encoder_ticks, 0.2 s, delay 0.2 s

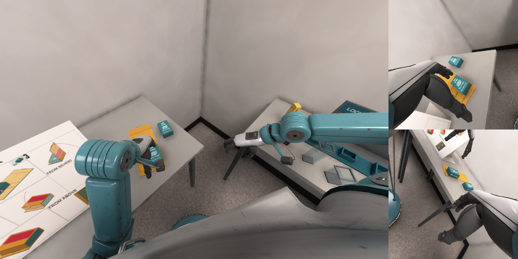R joints 31 90 -58 134 69 -30 -6, 319 -274 89, 0 0 -100, 60 80 1, 72, tips 15 3 124, 21 90 125, 4 90 125. L joints 17 -7 -33 136 -13 -116 13, 369 60 153, -6 1 -100, -98 20 6, 96, tips 15 12 123, 21 -106 124, 4 -106 125. Torso joints 322. Base. Head -18 52. Camera 134 -24 571, 59 -19 -79, -31 -95 0
2404,3069,1383,3577,2828,1712,1982,72,15,3,124,21,90,125,4,90,125,2240,1971,1673,3591,1899,734,2198,96,15,12,123,21,-106,124,4,-106,125,322,0,0,2048,1843,2640

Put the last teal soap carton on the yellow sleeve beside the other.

2405,3067,1384,3576,2828,1707,1983,72,16,3,124,21,90,125,4,90,125,2240,1972,1675,3591,1901,736,2197,96,15,12,123,21,-106,124,4,-106,125,322,-13,-4,1969,1842,2640
